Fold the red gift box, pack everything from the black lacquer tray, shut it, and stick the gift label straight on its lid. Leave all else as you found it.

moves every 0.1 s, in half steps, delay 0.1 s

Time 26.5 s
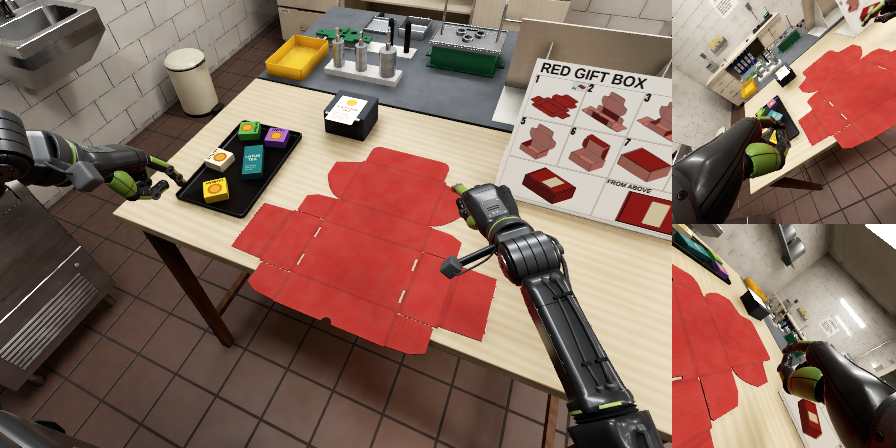C550 R558649371514588546478458588000t533578595i529611621m505540564r490538559l478538555e569627254 L419612353501600499459500409000t533422594i529389621m506460564r490463559l478462555e347608321

R521534442468510521500
R514524449474508516500
R510518460479506512500
R507512468483504510500
R503506479488502508500
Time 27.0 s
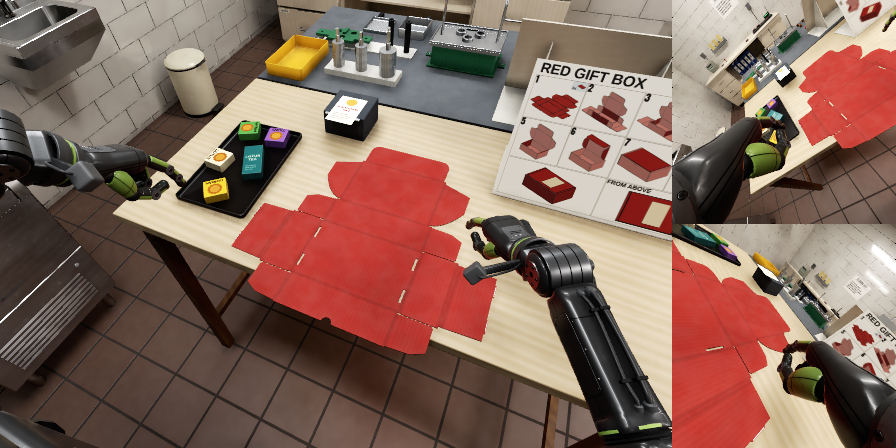C550 R562658356501598521491479597000t533578595i529611621m505540564r490538559l478538555e572625248 L419612353501600499459500409000t533422594i529389621m506460564r490463559l478462555e347608321

R503502488
R501500493498500501500
hold
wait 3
R499496498
R499494498
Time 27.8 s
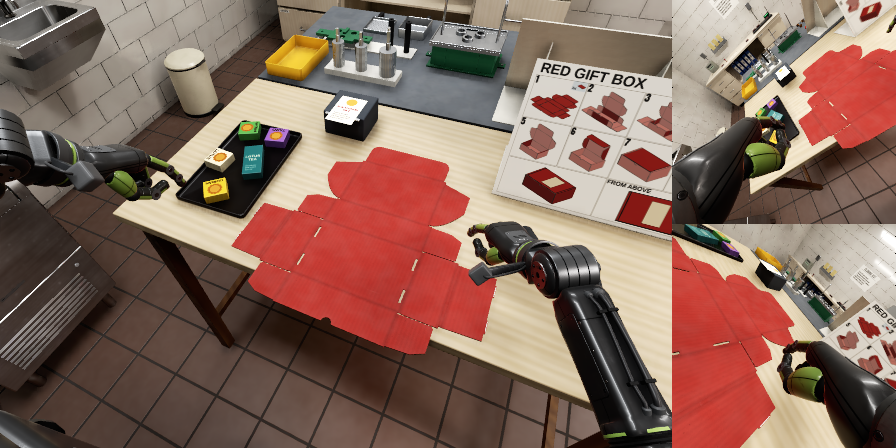C550 R563659354498599517492483598000t533578595i529611621m505540564r490538559l478538555e573624247 L419612353501600499459500409000t533422594i529389621m506460564r490463559l478462555e347608321

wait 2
R501498497
hold
L505506506
L526534532504500498500
L547560558507500497500
